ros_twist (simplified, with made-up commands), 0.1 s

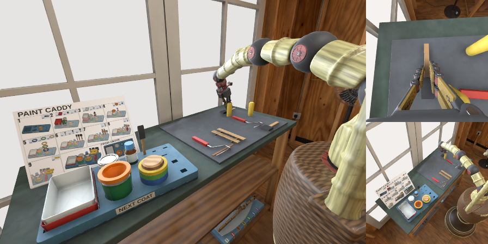R 916 -136 891, 17 -41 -90, -93 -37 -1, 14. Base. Camera -153 516 1278, 89 -24 -38, -27 -96 -4

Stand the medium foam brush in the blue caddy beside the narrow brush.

twist: {linear: {x: -0.044, y: 0.054, z: 0.193}, angular: {x: 0.30, y: -0.08, z: -0.29}}
gripper: {position: 0.000}
cmd_vel: {linear: {x: 0.000, y: 0.000}, angular: {z: 0.00}}
